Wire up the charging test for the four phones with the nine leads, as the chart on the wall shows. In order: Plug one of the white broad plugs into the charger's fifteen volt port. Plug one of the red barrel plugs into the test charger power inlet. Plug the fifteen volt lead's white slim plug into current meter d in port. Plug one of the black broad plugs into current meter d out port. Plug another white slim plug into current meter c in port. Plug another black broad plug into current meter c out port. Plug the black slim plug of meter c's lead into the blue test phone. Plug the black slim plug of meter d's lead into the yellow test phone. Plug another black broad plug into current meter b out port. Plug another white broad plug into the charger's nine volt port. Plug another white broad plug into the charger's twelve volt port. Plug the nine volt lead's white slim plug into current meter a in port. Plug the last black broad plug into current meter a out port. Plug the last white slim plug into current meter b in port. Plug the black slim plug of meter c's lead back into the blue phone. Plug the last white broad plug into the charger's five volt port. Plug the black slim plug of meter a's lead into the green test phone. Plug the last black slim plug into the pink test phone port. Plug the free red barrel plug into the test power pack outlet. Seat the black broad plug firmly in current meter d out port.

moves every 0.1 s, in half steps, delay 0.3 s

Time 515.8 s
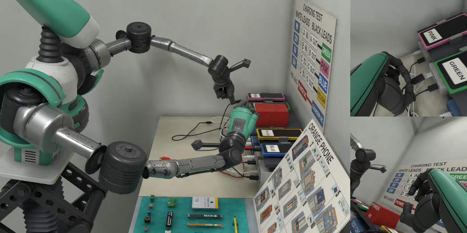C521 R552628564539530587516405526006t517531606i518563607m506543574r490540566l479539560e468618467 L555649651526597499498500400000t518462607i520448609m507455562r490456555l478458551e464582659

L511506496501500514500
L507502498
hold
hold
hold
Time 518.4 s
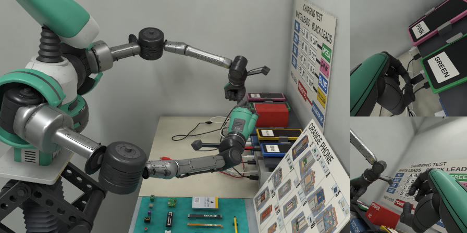C521 R552628564539530587516405526006t517531606i518563607m506543574r490540566l479539560e467618467 L560652649505600499499499400000t517462607i519448609m507455563r490456556l478458551e477585644

L503498500492500501500t502489493i503511492l500500499
L506498500t502489494i502511493
L507498501
Lt502487492i503513491m500500501l500500501
L506500500t503485490i503514489
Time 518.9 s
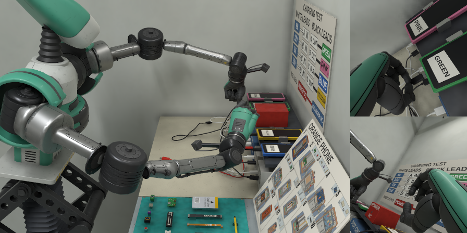C521 R552628564539530587516405526006t517531606i518563607m506543574r490540566l479539560e468618467 L560652649504599490499490401000t517462607i519448609m507455562r490457555l478458550e476585646

Lt503483489i503516487
Lt503481488i504518486
Lt504479486i505519484
Lt504479485i505520483
L507500501
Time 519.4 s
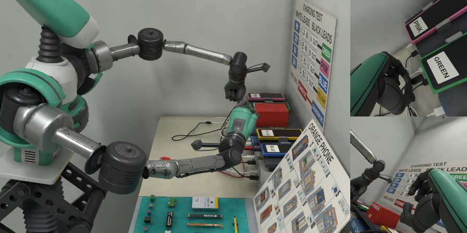C521 R552628564539530587516405526006t517531606i518563607m506543574r490540566l479539560e467618467 L561652649504599490499490401000t517462607i519448609m507455563r490457555l477458551e476586645

L511498502500496500500
L514498502
L516500500
L516500500500498500500
L517500499
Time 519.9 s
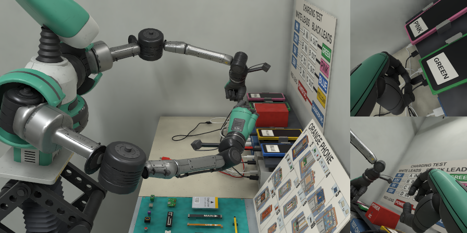C521 R552628564539530587516405526006t517531606i518563607m506543574r490540566l479539560e467618467 L561652649504599490501490401000t516461607i519448609m507455563r490457555l477458551e477586645

hold
L508500499
L500500500
L492500501
hold
